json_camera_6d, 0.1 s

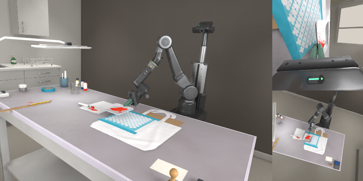R -72 105 1257, -58 52 -63, -18 -83 -53, 4. Camera 450, 7 -97 -23
{"arm": {"position": [-0.072, 0.105, 1.257], "rotation": [0.797, 0.190, -0.573, -0.180, -0.831, -0.526], "gripper": 0.004}}

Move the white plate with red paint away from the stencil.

{"arm": {"position": [-0.065, 0.115, 1.250], "rotation": [0.807, 0.189, -0.559, -0.181, -0.823, -0.539], "gripper": 0.000}}
